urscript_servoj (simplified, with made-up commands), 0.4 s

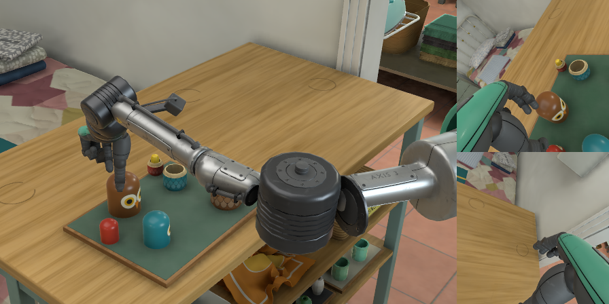R joints 115 9 -70 65 -114 96 -129, 594 15 355, 0 0 -100, 100 0 0, 96, tips 15 -12 123, 21 106 124, 4 106 125, -13 107 122, -28 104 102. L joints -35 89 47 72 108 -61 -33, 476 617 124, 2 -1 -100, -99 16 -2, 46, tips 15 -16 124, 24 -77 125, 6 -77 126, -10 -40 66, -22 -39 59. Torso joints 240. Camera -470 880 753, 77 -39 -52, -44 -90 3
right: servoj([2.0112, 0.1560, -1.2289, 1.1328, -1.9918, 1.6770, -2.2445])
right: rq_move(0)
right: set_thumb([0.015, -0.012, 0.123])
right: set_index([0.021, 0.106, 0.124])
right: set_middle([0.004, 0.106, 0.125])
right: set_ring([-0.013, 0.107, 0.122])
right: set_little([-0.028, 0.104, 0.102])
left: servoj([-0.6168, 1.5507, 0.8229, 1.2490, 1.8808, -1.0639, -0.5800])
left: rq_move(134)
left: set_thumb([0.015, -0.016, 0.124])
left: set_index([0.024, -0.077, 0.125])
left: set_middle([0.006, -0.077, 0.126])
left: set_ring([-0.010, -0.040, 0.066])
left: set_little([-0.022, -0.039, 0.059])
set_torso([0.240])

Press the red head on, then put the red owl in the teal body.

right: servoj([2.0110, 0.1570, -1.2291, 1.1339, -1.9922, 1.6767, -2.2445])
left: servoj([-0.6035, 1.4297, 0.8005, 1.2628, 1.7895, -1.0328, -0.5694])
left: rq_move(133)
left: set_thumb([0.015, -0.017, 0.124])
left: set_ring([-0.010, -0.040, 0.065])
left: set_little([-0.021, -0.039, 0.060])
